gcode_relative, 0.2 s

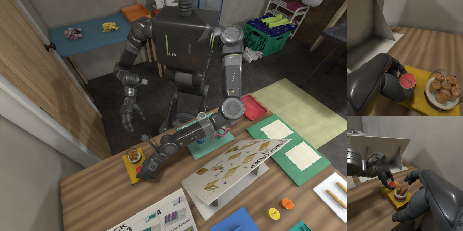R 425 -111 185, 34 48 -81, 94 -15 31, 87, tips 15 -4 124, 23 97 125, 7 98 126, -10 40 66, -21 40 59. L 603 -35 57, 3 -53 -85, -100 2 -4, 23, tips 15 -19 124, 15 -69 126, 7 -45 63, -10 -43 56, -22 -42 51. Base. Camera 752 222 830, -54 -22 -81, -33 94 -4

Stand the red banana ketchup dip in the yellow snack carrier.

T1 G91 G1 X0.0 Y0.0 Z0.0 A0.0 B0.0 C0.0 S86.6
T2 G91 G1 X0.1 Y-0.1 Z-6.9 A0.0 B0.0 C0.0 S8.0
